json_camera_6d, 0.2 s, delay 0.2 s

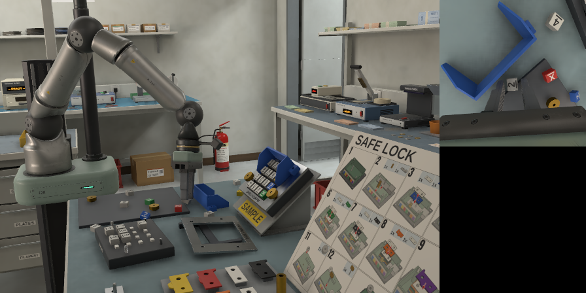R -91 134 1277, -3 100 -1, -30 -2 -95, 27. Base. Camera 428, -3 -98 -21
{"arm": {"position": [-0.091, 0.134, 1.277], "rotation": [0.953, 0.025, -0.302, -0.302, -0.019, -0.953], "gripper": 0.027}, "base": [0.000, 0.000, 0.000]}

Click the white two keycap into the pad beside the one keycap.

{"arm": {"position": [-0.091, 0.134, 1.277], "rotation": [0.953, 0.025, -0.302, -0.302, -0.019, -0.953], "gripper": 0.008}, "base": [0.000, 0.000, 0.000]}
